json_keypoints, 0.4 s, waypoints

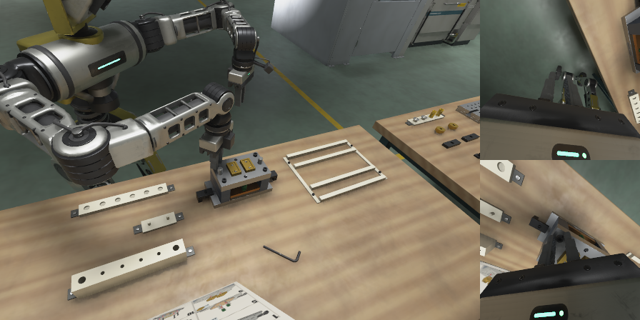R 441 6 108, 0 0 -100, -9 100 0, 19. L 380 270 157, 0 0 -100, 6 -100 0, 19. Base. Camera 696 -438 627, -27 66 -70, 89 45 8
{"right": {"points": [441.5, 6.6, 228.5, 443.0, -12.8, 108.5, 439.6, 25.6, 108.5]}, "left": {"points": [379.7, 269.2, 276.8, 381.1, 250.2, 156.7, 378.8, 288.9, 156.8]}, "base": [0.0, 0.0, 0.000]}

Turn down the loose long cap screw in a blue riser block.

{"right": {"points": [441.5, 6.8, 228.5, 458.4, -2.7, 108.5, 424.4, 15.6, 108.5]}, "left": {"points": [379.7, 269.3, 276.8, 381.1, 250.3, 156.7, 378.8, 289.0, 156.8]}}
